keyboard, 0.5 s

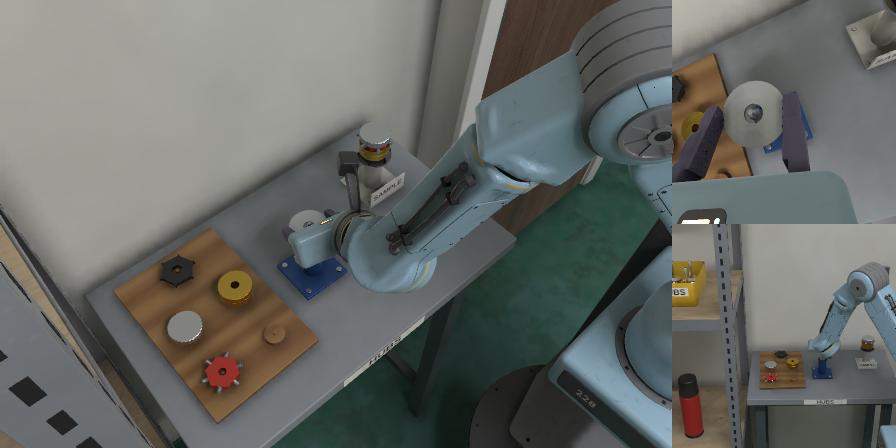R -11 683 515, -39 58 71, 88 1 48, 55. Camera 805, 0 80 59, 100 0 0

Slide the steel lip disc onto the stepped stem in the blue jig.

> f33 x10
